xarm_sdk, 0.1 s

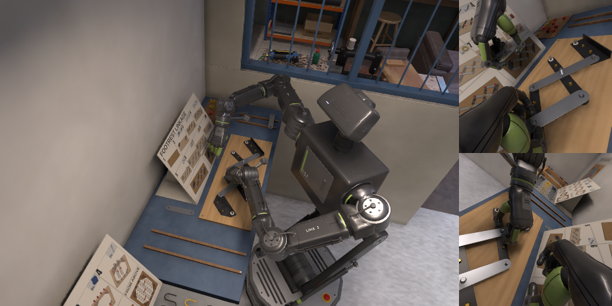R 298 -397 889, 0 1 -100, 64 77 0, 19, tips 16 23 106, 17 71 108, 7 44 74, -10 41 66, -22 39 60. L 264 -263 819, -20 -6 -98, -30 95 0, 12, tips 18 -28 107, 18 -64 108, 6 -45 63, -10 -43 55, -22 -42 51. Base. Camera 699 557 1950, -30 -64 -71, -92 38 4
right.set_servo_cartesian([297.8, -397.0, 888.9, 179.9, -0.4, 140.5])
right.set_gripper_position(167)
right.move_thumb(16.5, 23.1, 106.5)
right.move_index(16.8, 70.6, 107.5)
right.move_middle(6.6, 43.5, 74.0)
right.move_ring(-10.2, 40.6, 65.6)
right.move_little(-21.8, 38.9, 59.7)
left.set_servo_cartesian([263.8, -263.2, 819.3, 180.0, -11.8, -162.3])
left.set_gripper_position(105)
left.move_thumb(18.1, -27.7, 107.3)
left.move_index(18.0, -63.9, 108.4)
left.move_middle(6.2, -45.3, 62.6)
left.move_ring(-9.8, -43.3, 55.4)
left.move_little(-22.1, -42.0, 50.6)
base.move(0.0, 0.0, 0.0)

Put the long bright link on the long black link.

right.set_servo_cartesian([297.9, -396.9, 889.0, 179.9, -0.4, 140.5])
right.set_gripper_position(169)
right.move_index(16.8, 70.5, 107.6)
right.move_middle(6.6, 43.5, 74.1)
right.move_ring(-10.3, 40.7, 65.7)
right.move_little(-21.5, 38.9, 59.8)
left.set_servo_cartesian([263.7, -263.1, 815.3, 180.0, -11.8, -162.3])
left.set_gripper_position(0)
left.move_thumb(17.5, -35.7, 103.2)
left.move_index(18.8, -54.5, 103.6)
left.move_middle(6.2, -44.5, 63.1)
left.move_ring(-9.9, -43.5, 55.2)
left.move_little(-21.8, -42.0, 50.5)
